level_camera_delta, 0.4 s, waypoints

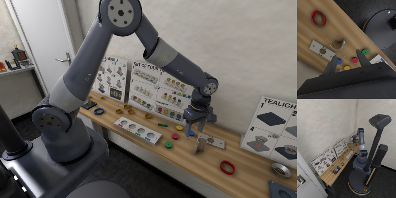R 202 419 441, 2 100 0, -90 1 -43, 61. Base. Camera 535, 1 51 86, 100 -1 0

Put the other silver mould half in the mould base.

R532514480498513504500 B500500500
